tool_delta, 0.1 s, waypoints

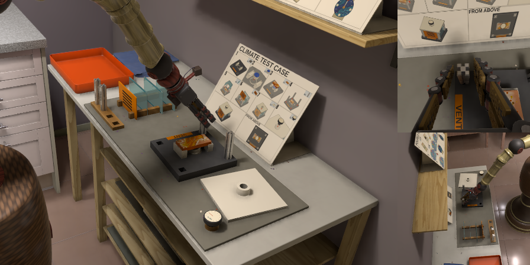R 73 736 1328, 55 77 32, 50 0 -86, 39. Camera 836, 4 52 86, 100 -7 0

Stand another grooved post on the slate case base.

R526500469500500500500
